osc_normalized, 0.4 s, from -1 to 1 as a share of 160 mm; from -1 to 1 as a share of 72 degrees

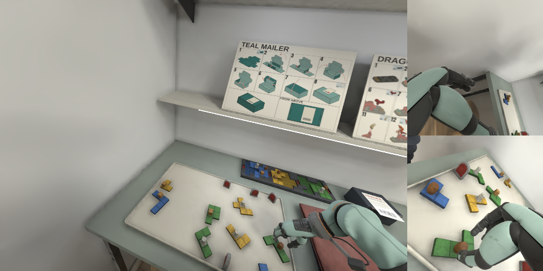R 206 -429 49, 0 0 -100, 78 63 0, 17, tips 13 19 105, 12 60 105, 6 37 62. L 163 295 115, 35 -92 15, -85 -24 47, 81, tips 13 10 103, 18 -89 104, 3 -90 105. Base. Head -33 18. Camera 192 -51 526, 71 -51 -49, -52 -84 12

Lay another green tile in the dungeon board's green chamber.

[-0.002, -0.014, -0.077, -0.004, -0.006, 0.001, 0.77, 0.001, 0.032, 0.000, 0.007, -0.023, 0.000, 0.000, 0.000, 0.000, 0.000, 0.000, 0.000, 0.000, 0.000, 0.000, -1.00, 0.000, 0.000, 0.000, 0.000, 0.000, 0.000, 0.000, 0.000, 0.000, 0.000, 0.000, 0.000, 0.000, 0.000]
